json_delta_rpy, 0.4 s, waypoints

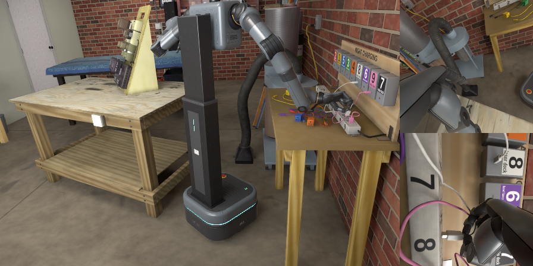R 259 -715 943, -8 -90 -43, 85 -28 44, 0, tips 17 38 107, 24 52 109, 6 44 67, -13 41 60. L 181 521 1162, -21 -4 -98, -92 34 18, 71, tips 17 13 122, 29 -104 124, 6 -44 75, -13 -40 67. Base. Camera -1113 -1315 1438, 55 74 -39, 78 -62 -8

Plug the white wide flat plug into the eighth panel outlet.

{"right": {"position": {"x": 1.9, "y": 8.7, "z": -2.0}, "rotation": {"roll": 0.1, "pitch": 0.1, "yaw": 0.0}, "thumb": {"thumb_x": 1.4, "thumb_y": 4.9, "thumb_z": -2.2}, "index": {"index_x": 0.0, "index_y": -3.7, "index_z": -2.6}, "middle": {"middle_x": 0.0, "middle_y": 0.0, "middle_z": -0.1}, "ring": {"ring_x": -0.1, "ring_y": 0.1, "ring_z": 0.9}}, "left": {"position": {"x": 0.1, "y": -0.3, "z": 0.5}, "thumb": {"thumb_x": 0.1, "thumb_y": -0.2, "thumb_z": 0.5}, "index": {"index_x": 0.0, "index_y": -1.9, "index_z": 0.0}, "middle": {"middle_x": 0.0, "middle_y": 0.5, "middle_z": 0.1}, "ring": {"ring_x": 0.0, "ring_y": 0.0, "ring_z": 0.1}}}
